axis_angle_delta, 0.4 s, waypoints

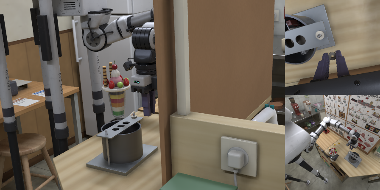R 597 -360 131, 0 0 -100, 18 98 0, 16. Base. Camera 1065 -1463 551, -39 87 -29, 92 39 -6

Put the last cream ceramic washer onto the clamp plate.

position: -6.2 -13.5 6.7; rotation: -0.03 0.00 1.00 11.1; gripper: 1.2
base: 0.0 0.0 0.0
